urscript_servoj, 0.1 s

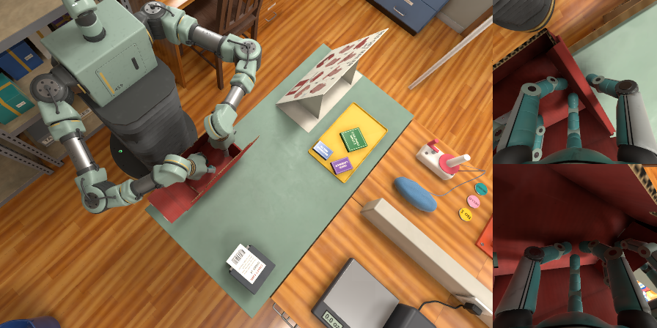R joints 69 24 -59 99 -132 106 130, 514 -11 882, 5 47 -88, 9 88 47, 15, tips 0 -14 145, 14 8 147, -14 8 146. L joints 96 22 -92 95 -127 119 123, 503 98 891, 0 13 -99, 0 99 13, 29, tips 0 28 146, 15 -13 145, -16 -13 145. Torso joints 267. Base. Camera 762 -199 1919, -13 28 -95, 73 68 10
servoj([1.2115, 0.4232, -1.0230, 1.7276, -2.3034, 1.8422, 2.2684]) # right
rq_move(229) # right
set_thumb([0.000, -0.014, 0.145]) # right
set_index([0.014, 0.008, 0.147]) # right
set_middle([-0.014, 0.008, 0.146]) # right
servoj([1.6731, 0.3822, -1.6101, 1.6559, -2.2250, 2.0774, 2.1384]) # left
rq_move(202) # left
set_thumb([0.000, 0.028, 0.146]) # left
set_index([0.015, -0.013, 0.145]) # left
set_middle([-0.016, -0.013, 0.145]) # left
set_torso([0.267])
set_base([0.000, 0.000, 0.0000])

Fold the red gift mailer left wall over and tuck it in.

servoj([1.1988, 0.4221, -1.0269, 1.7230, -2.3067, 1.8353, 2.2668]) # right
rq_move(208) # right
set_thumb([0.000, -0.031, 0.151]) # right
set_index([0.014, 0.008, 0.146]) # right
servoj([1.6680, 0.3922, -1.6156, 1.6584, -2.2277, 2.0738, 2.1337]) # left
rq_move(250) # left
set_thumb([0.000, -0.001, 0.131]) # left
set_index([-0.015, 0.009, 0.121]) # left
set_middle([0.014, 0.008, 0.121]) # left
set_base([0.000, 0.000, 0.0007])
